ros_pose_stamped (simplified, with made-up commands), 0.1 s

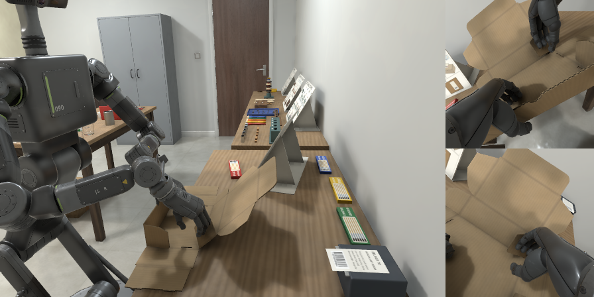R 512 -119 56, -10 18 -98, 98 21 -6, 31, tips 16 23 124, 21 69 125, 4 70 125, -12 71 122, -28 73 109. L 394 8 16, 3 -11 -99, -99 -13 -2, 57, tips 15 -8 124, 21 -82 126, 5 -77 123, -12 -76 121, -28 -79 109. Base. Camera 811 -826 535, -25 92 -31, 97 25 -4
right_pose: {position: {x: 0.5116, y: -0.1193, z: 0.0556}, orientation: {x: -0.627, y: -0.772, z: -0.038, w: 0.097}}
right_gripper: {position: 0.0311}
right_thumb: {thumb_x: 0.0156, thumb_y: 0.0235, thumb_z: 0.1238}
right_index: {index_x: 0.0214, index_y: 0.0688, index_z: 0.1253}
right_middle: {middle_x: 0.0042, middle_y: 0.0703, middle_z: 0.1251}
right_ring: {ring_x: -0.0124, ring_y: 0.0710, ring_z: 0.1218}
right_little: {little_x: -0.0279, little_y: 0.0727, little_z: 0.1090}
left_pose: {position: {x: 0.3942, y: 0.0076, z: 0.0163}, orientation: {x: 0.749, y: -0.661, z: 0.049, w: 0.030}}
left_gripper: {position: 0.0565}
left_thumb: {thumb_x: 0.0149, thumb_y: -0.0080, thumb_z: 0.1243}
left_index: {index_x: 0.0214, index_y: -0.0822, index_z: 0.1255}
left_middle: {middle_x: 0.0047, middle_y: -0.0769, middle_z: 0.1235}
left_ring: {ring_x: -0.0124, ring_y: -0.0760, ring_z: 0.1214}
left_little: {little_x: -0.0280, little_y: -0.0787, little_z: 0.1091}
base: {forward: 0.0000, left: 0.0000, turn_left: 0.000}

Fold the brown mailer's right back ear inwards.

right_pose: {position: {x: 0.5229, y: -0.1042, z: 0.0388}, orientation: {x: -0.628, y: -0.774, z: -0.030, w: 0.072}}
right_gripper: {position: 0.0314}
right_thumb: {thumb_x: 0.0157, thumb_y: 0.0239, thumb_z: 0.1238}
right_index: {index_x: 0.0216, index_y: 0.0692, index_z: 0.1254}
right_middle: {middle_x: 0.0037, middle_y: 0.0703, middle_z: 0.1251}
right_ring: {ring_x: -0.0124, ring_y: 0.0718, ring_z: 0.1217}
right_little: {little_x: -0.0278, little_y: 0.0725, little_z: 0.1090}
left_pose: {position: {x: 0.3923, y: 0.0102, z: 0.0081}, orientation: {x: 0.750, y: -0.659, z: 0.042, w: 0.034}}
left_gripper: {position: 0.0581}
left_thumb: {thumb_x: 0.0146, thumb_y: -0.0084, thumb_z: 0.1244}
left_index: {index_x: 0.0213, index_y: -0.0816, index_z: 0.1256}
left_middle: {middle_x: 0.0045, middle_y: -0.0796, middle_z: 0.1255}
left_ring: {ring_x: -0.0124, ring_y: -0.0766, ring_z: 0.1215}
left_little: {little_x: -0.0279, little_y: -0.0785, little_z: 0.1091}
base: {forward: 0.0001, left: 0.0001, turn_left: 0.000}
